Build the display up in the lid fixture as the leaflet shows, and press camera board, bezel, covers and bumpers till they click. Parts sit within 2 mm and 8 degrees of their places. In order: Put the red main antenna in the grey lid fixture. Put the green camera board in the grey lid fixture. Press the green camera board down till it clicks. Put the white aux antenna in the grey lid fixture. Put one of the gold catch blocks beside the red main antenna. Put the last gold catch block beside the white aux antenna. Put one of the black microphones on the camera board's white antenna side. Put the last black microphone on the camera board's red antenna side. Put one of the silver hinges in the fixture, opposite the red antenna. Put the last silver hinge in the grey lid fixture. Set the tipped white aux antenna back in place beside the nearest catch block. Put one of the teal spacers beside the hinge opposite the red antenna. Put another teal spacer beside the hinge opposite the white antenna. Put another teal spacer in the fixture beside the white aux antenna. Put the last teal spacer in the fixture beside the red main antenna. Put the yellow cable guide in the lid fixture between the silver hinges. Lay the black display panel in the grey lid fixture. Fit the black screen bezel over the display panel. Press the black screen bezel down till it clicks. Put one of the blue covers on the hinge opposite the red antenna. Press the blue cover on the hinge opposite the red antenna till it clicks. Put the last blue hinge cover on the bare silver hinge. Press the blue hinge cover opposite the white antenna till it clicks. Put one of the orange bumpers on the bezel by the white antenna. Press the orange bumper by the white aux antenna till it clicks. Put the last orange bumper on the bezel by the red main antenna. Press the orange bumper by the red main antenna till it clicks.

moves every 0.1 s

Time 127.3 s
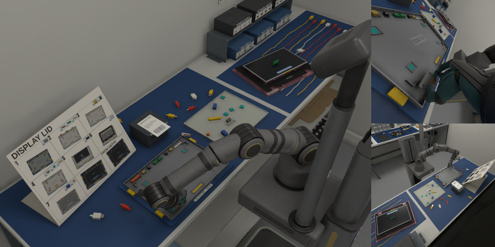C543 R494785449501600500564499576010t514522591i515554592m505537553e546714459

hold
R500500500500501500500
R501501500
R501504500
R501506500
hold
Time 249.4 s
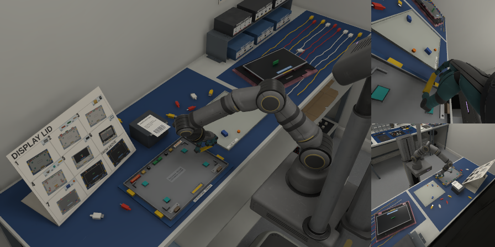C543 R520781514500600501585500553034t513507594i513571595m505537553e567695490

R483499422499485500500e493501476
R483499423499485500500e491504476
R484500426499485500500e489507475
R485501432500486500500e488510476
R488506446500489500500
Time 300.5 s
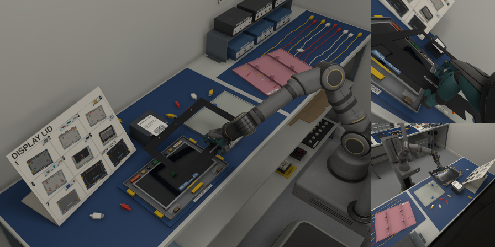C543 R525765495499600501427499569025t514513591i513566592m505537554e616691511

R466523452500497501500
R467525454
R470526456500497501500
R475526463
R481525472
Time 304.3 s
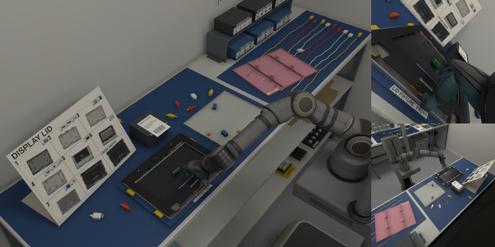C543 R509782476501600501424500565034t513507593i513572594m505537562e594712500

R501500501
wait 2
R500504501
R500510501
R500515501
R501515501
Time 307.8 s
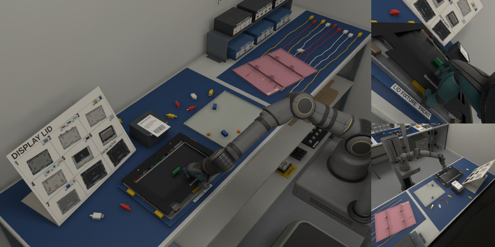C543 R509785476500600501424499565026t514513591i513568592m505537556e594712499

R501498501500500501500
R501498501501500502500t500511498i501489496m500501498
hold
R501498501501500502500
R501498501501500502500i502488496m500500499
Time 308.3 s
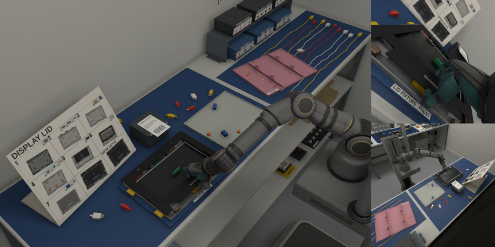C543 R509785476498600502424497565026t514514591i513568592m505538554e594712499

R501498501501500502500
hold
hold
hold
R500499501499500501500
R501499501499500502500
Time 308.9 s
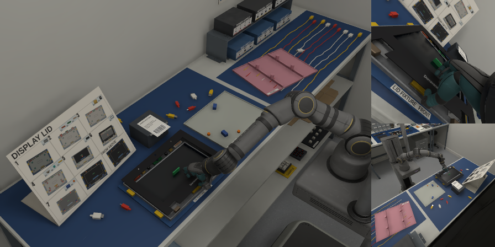C543 R509785476497600503424496565026t514514591i513568592m505538553e595711499

R501499501498500503500
R501499501498500503500
R501499501498500503500
hold
R501499501499500502500
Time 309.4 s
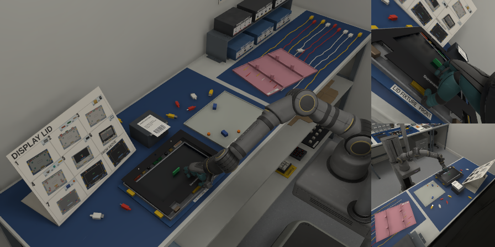C543 R509785476493600500424495565026t514514591i513568592m505538553e596710500

hold
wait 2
R500499501
R499499500
R499499499
R500499497500499500500
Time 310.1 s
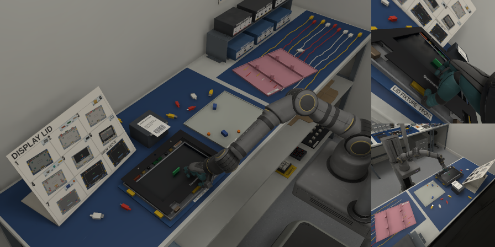C543 R508785476492600500424494565026t514514591i513568592m505538553e596710500

R501499496
R503498496500499501500
R504498496
R505498496
R505499496
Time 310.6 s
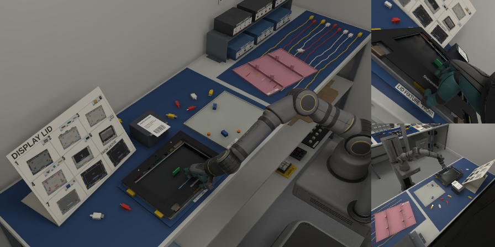C543 R509785474492600499424494564026t514514591i513568592m505538553e596709500

R505499497
R505499498501500500500
hold
R502499499
hold
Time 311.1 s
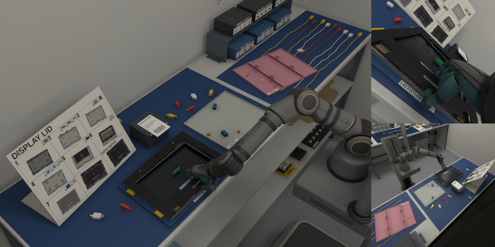C543 R511785473492600500424493564026t514514591i513568592m505538553e596708499

hold
hold
hold
R500499502499501500500
R500501502
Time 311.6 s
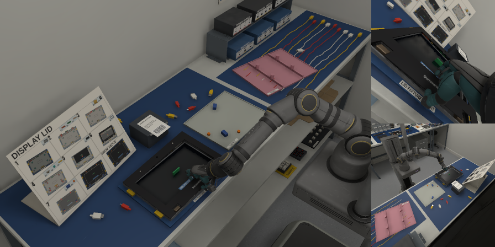C543 R511785473492600500424494564026t514514591i513568592m505538553e596708499

R500503502
R501505501
R501505500
R501505500
R500504501
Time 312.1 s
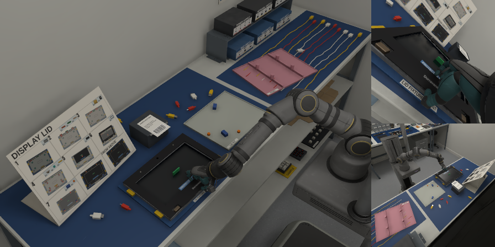C543 R511787473492600499424494565026t514514591i513568592m505538553e596709499

R500502501
hold
hold
R500500501500500500500t500506499i501493498
Rt500500501i500499500
Rt499499500i500501500
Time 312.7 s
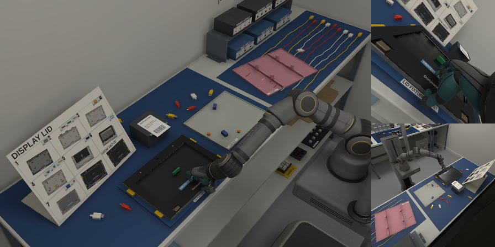C543 R511787473492600499424495565027t514513591i513568592m505538553e595710499

Rt500498500i500502500
Rt500497500i500503501
Rt500497501i500503501
R501499501i500502501
Rt500498502m500499503e499502503
Rt500498501m500499506
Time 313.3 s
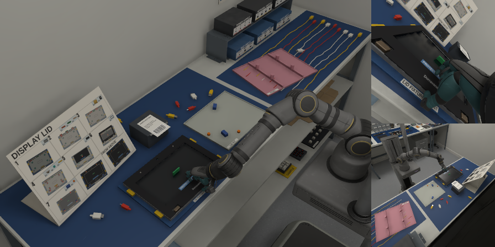C543 R511787473492600499424494565032t513510592i513571593m505538554e595710499

Rm500499506
Rm500500505
Rm500500504
hold
hold
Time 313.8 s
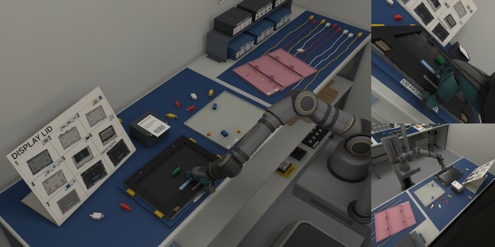C543 R511787473492600500424494565033t513508593i513571593m505537562e595710500

R500494500
R500485501
R500476501
R501472501
R501476501
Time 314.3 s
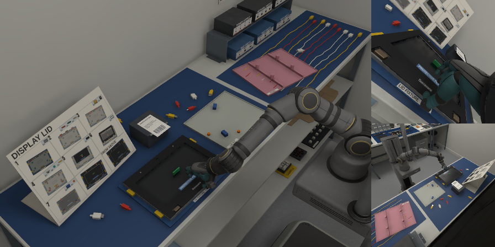C543 R511780473492600499424494565033t513508593i513571593m505537562e597708500

R501485501
hold
hold
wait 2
Rt508505503i500508502m499500506
Rt530521503i504526502m498508527
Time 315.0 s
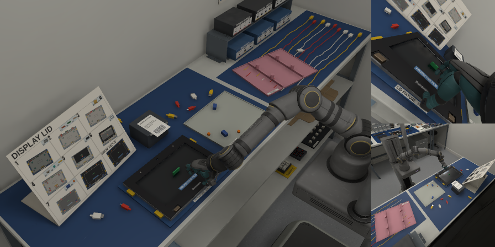C543 R511778473492600499424494565033t515509593i513572593m505536563e598706500

Rt543540494i507542494m498544543
Rt538555480i513542484m499587521
Rt520547477i512526485m501585497
Rt503531483i509512488m502555479
Rt499513492m502522482
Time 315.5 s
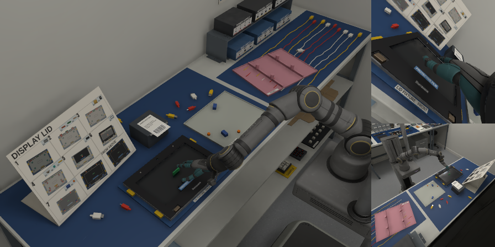C543 R511778473492600499424494565044t562566576i527621580m504624591e598706500

Rt496507497
Rt496503500
R498500502501500501500t497503499i500497503m500494507
R494502505502500503500i500493508m500490511
R488504509505500506500i499492508m500490511
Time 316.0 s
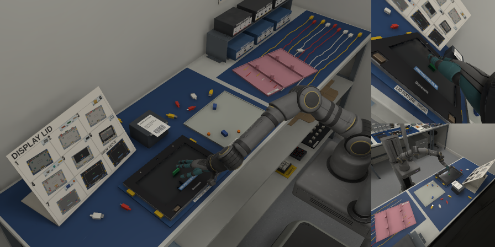C543 R510778474491600500424493565036t558573573i528618584m505627588e598706500

R483506513507501509500i499494505m500489509
R478508516510501511500i499495504m500487509
R476509518511501512500i500496502m500486509
R475510518511500512500i500496502m500491505
R475510519511500513500i499495502m500491505
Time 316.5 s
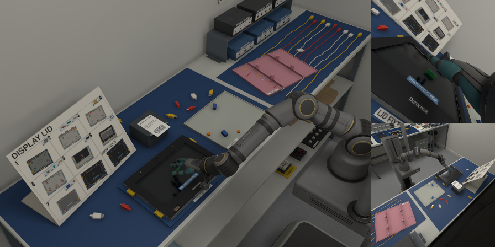C543 R501781480477596513427474564021t558573573i527606595m505609602e594711496

R475510519511501513500i499494502m500494503
R475510519511501513500i499494502
R475510519511501512500i501508493m499500500e488528492
R475510519511501512500t499501500i500500499m500498501
R477510517511501512500t497502499i499495502m500495502
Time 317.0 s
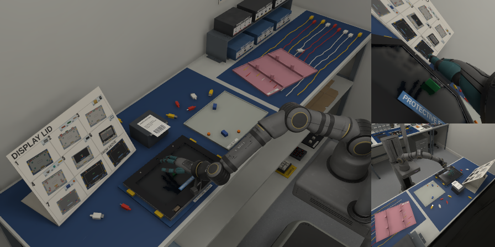C543 R490785488461588528434452559018t557574573i526605594m504603605e590721493

R480508515510500511500t496503499m500494502
R485506511508500508500m500494502
R491503508504500505500t503498501i500498501m500503498
hold
Rm500505498
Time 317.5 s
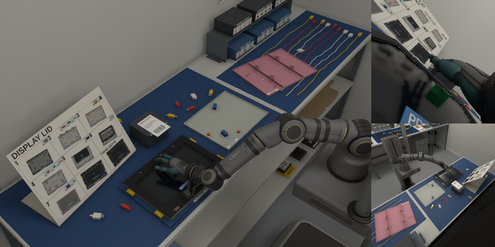C543 R483788492452580536441440554011t557574573i525596599m505600605e588729490

Rt501499500
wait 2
R501503500
R501506500
R501510501
R501512501
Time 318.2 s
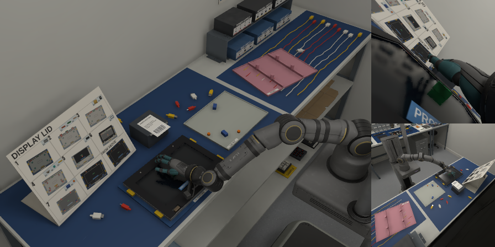C543 R483790492452580536441440554013t558573573i525596599m505602605e587730489

R501513501
R500514501
R500513501
R500513501
R501515500
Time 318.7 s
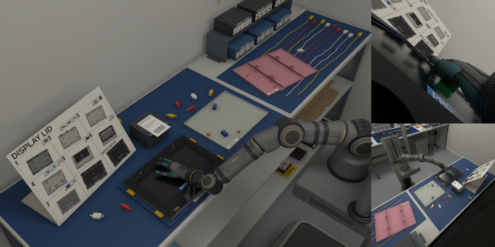C543 R483794492452580536441440554014t558573573i525596599m505604604e587734489

R501518500m500498501
R501519501
Ri500499500m500498501
R500517501t499501500i500496502m500495503
Rt498502499i499494503m500492504
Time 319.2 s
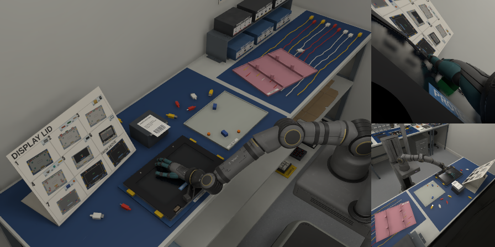C543 R483795492454582534439443555018t558573573i525600597m505608602e587734489

Rt496503499i499492504m500490505
hold
R500516501t497502499
Rt497502499
R500513501i500495502m500492503
R500508501t501499500i500499500m500498501
R501499501502500502500t504497501i501504498m500503498
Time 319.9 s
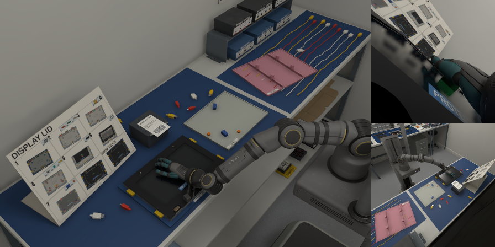C543 R483795492454582535439442555013t552577571i525599598m505607602e587734489

R501487500501500501500t505496501i501506497m500505498
R503476499498500497500i501506497m500505498
R506467497493501492500
R510469495488501487500i500501499m500501499
R511475492486501483500m500499500
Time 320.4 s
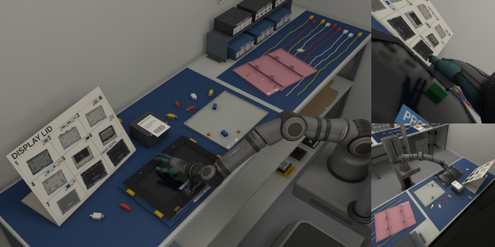C543 R485787491461587530436451558023t557573572i526605594m505613600e588726491

R511479492485500482500
R511482492485500481500
R511483493485500481500
R511484493485501481500
R510486493486500482500
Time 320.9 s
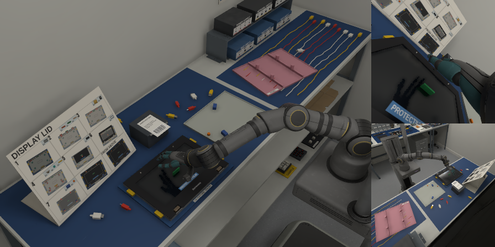C543 R490780487486598511427482566022t557573572i526605594m505612600e590721495

R508489495488500486500
R506493497492500490500
hold
hold
hold
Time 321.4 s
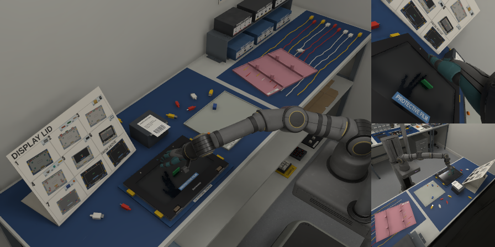C543 R493777485500600500426500567022t557573572i526605594m505612600e589724494

hold
Rt501498502i499499501m500499500
Rt505483512i495496504m499483506
Rt496455527i491490507m499447501
Rt470431530i489486508m500431477
Rt455436521i491487506m501444458
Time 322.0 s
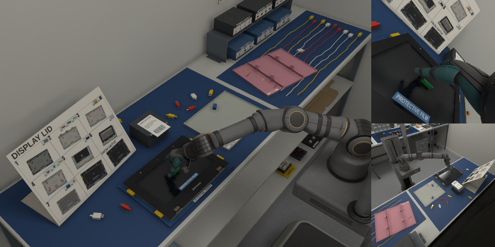C543 R493777485500600500426500567036t548524602i516595602m503550593e589724494

Rt458453506m502474461
Rt475476498
Rt489489497m500499493
hold
hold
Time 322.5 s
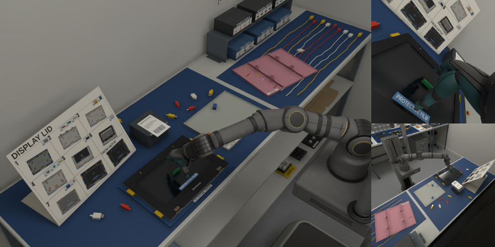C543 R493777485500600500426500567060t513490603i513589604m505537563e589724494

hold
Rt500499500
hold
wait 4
R501496501t500502501i500495502
R501492502t500507502i500493502
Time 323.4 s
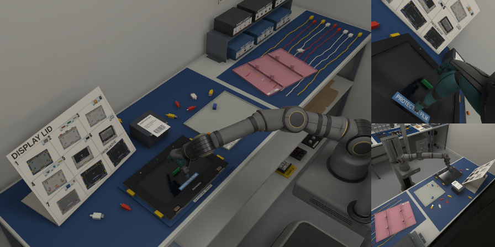C543 R493776485500600500426500567059t513490603i513587604m505537562e589724494

R505490506500505500500t500510499i500488495
R512491514500511500500t500512494i500487490e503491508
R523494527500524500500t500511489i500489486e505488514
R533497539500534500500t500510487i500491490
R542499550500544500500t501508491i501490495
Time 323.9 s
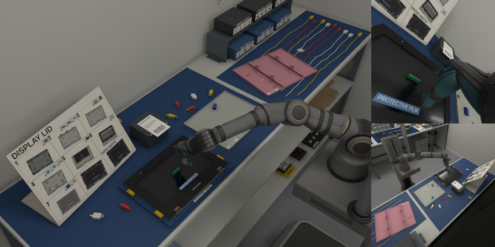C543 R500774494500600500447500585032t513508594i513568592m505537562e591719498

R548499556500549500500t501511495i501490499
R551499560500552500500t501510498
R552499561500553499500i501495500
R552499561500554499500t500503499i500496500
R552500561500554499500e507500525
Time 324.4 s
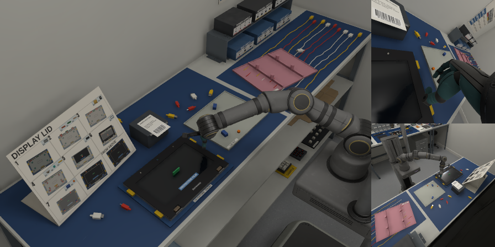C543 R520774518499600500518500598016t514518591i514558592m505537562e595714507

R552501560500554499500e508503528
R551504559500552499500t500503500e508506530
R546510553500547499500
R538516545500539499500
R526522531500527499500i500497499m500500499
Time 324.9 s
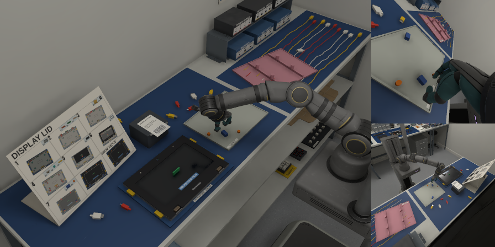C543 R539777540500600500575500566013t514521590i514557592m505537562e598715518

R515523518500516500500t501501500i500499500m500501500
R508521508500508500500i500498500m500501500
R503515503500503500500i500501500m500500501
Ri500501500
hold
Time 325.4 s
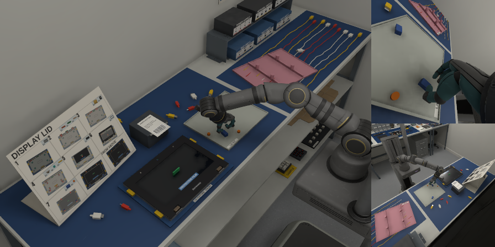C543 R541784544500600500582500557012t514522590i514556591m505537563e598719521

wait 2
R501504501
R500509501500499500500
R500512501
R500512501500498500500
R500508501
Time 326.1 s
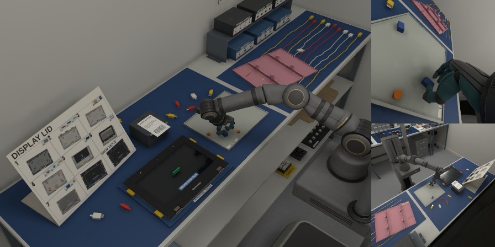C543 R541788544500600500581500558012t514522590i514557591m505537563e597720521

R501505501
hold
Rt500503500i500497500
Rt500505500i500495500
hold
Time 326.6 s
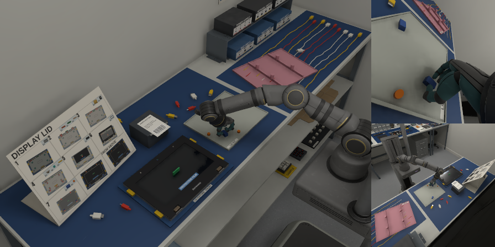C543 R541789544500600500581500559009t515524590i515554592m505537563e597721521

Ri501495500
Rt500502500i501495500
Rt500498500i500499500
Rt500500499i500498498m500500499
Rt501503498i501496497m500500497
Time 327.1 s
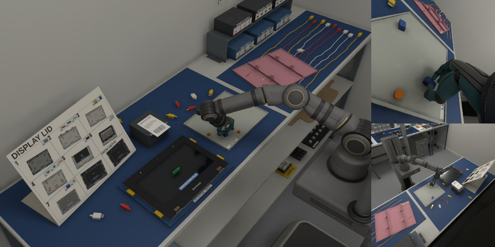C543 R541789544500600500581500559006t514525591i515551592m505537563e597721521

Rt501505497
Rt501506498i501495498m500500497
Rm500500497
Ri500494498
R500499501t500506498m500500497
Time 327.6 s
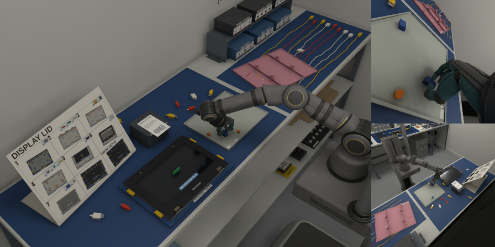C543 R541789544500600500581500559005t515526590i515550591m505537558e597721521

hold
hold
Ri501494497m500500498
hold
hold
R501492500m500501498
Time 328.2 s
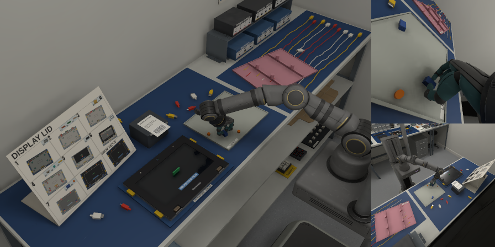C543 R541789544500600500581500559005t515526590i515550592m505537555e597721521

R501484500
R501477500500495500500
R501476500500488500500
R501482494500476500500e516473503
R502490485500466500500e521468503
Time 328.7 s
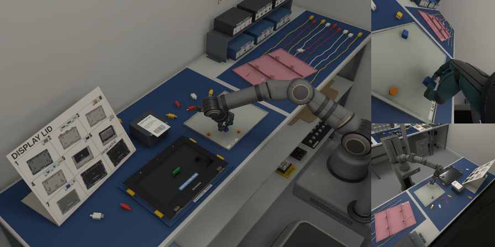C543 R541781543500600500570500571005t515526590i515550592m505538553e600715521

R503496467500456500500
R505499449500451500500
R507499434500448500500
R508500425500447500500e523465483
R509500421499447500500e521471483
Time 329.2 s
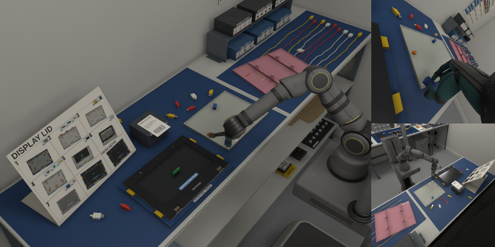C543 R543781520499600501506499600005t515526590i515550592m505538553e610699517

R509500420499448499500e518477484
R509500423499450499500e516481484
R508500430500454500500e513485486
R506499446500464500500
R504499462499474500500
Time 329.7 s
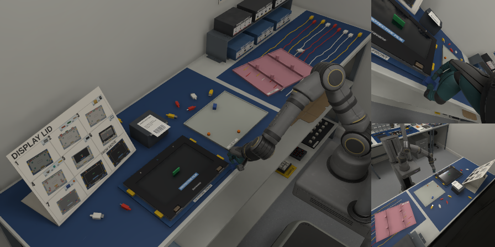C543 R547781491500600501444499583005t515526590i515550592m505538553e616691511

R502499480
R501500492499494500500
hold
hold
hold
B501503500
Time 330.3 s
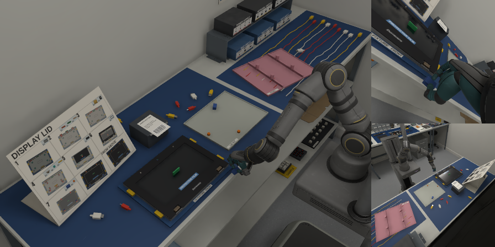C543 R547781487500600500437500578005t515526590i515550592m505538553e616690510

B504511500
B508523500
B512536500
B516548500
B519556500
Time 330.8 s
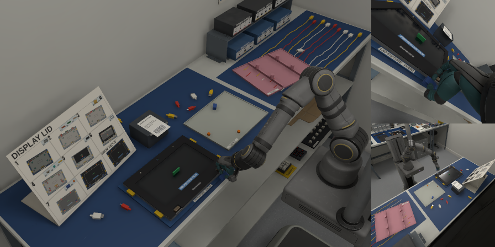C543 R533781479499600500437500578005t515526590i515550592m505538553e605690503

B521561500
B522563500
B522564500
B521561499
B519555499
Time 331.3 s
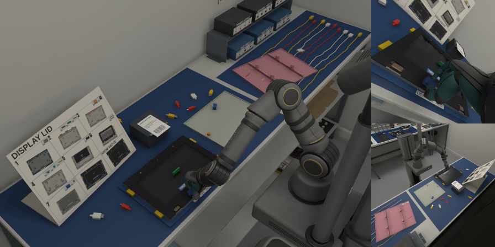C543 R504781462500600500438500578005t515526590i515550592m505538553e576690486

B516546500
B513536500
B509524500
B504512500
hold
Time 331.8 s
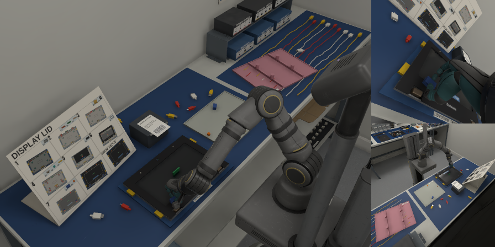C543 R491781455500600500437500578005t515526590i515550592m505538553e561690477

hold
hold
hold
R501500496500496500500
R502500492500492500500
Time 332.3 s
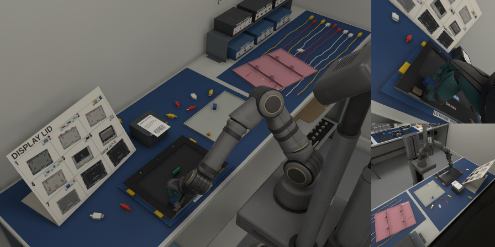C543 R492781454500600500436500577005t515526590i515550592m505538553e561690477

R503500487500487500500
R503501484500485500500
R502503487500488499500
R501503492
R500503497499497500500
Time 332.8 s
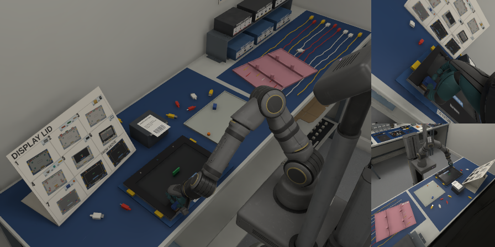C543 R492782449500600500425500566005t515526590i515550592m505538553e562690477

hold
R501500501
R501499501500500500500
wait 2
R501500501
R502501502
